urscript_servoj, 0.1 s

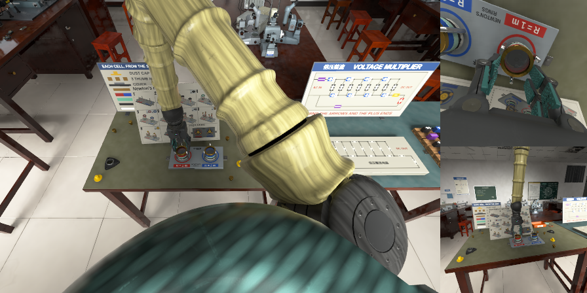R joints 118 0 -3 106 15 -12 21, 680 -251 56, 0 0 -100, 61 79 0, 55. Torso joints 808. Base. Head -38 54. Camera 108 -46 833, 47 -36 -81, -62 -79 0
servoj([2.0509, -0.0020, -0.0610, 1.8467, 0.2664, -0.2174, 0.3654])
rq_move(130)
set_torso([0.808])
set_base([0.000, 0.000, 0.0000])
set_head([-0.6632, 0.9365])

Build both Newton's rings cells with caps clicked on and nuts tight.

servoj([2.0493, -0.0018, -0.0602, 1.8472, 0.2666, -0.2153, 0.3653])
rq_move(105)
set_base([0.000, 0.000, 0.0002])
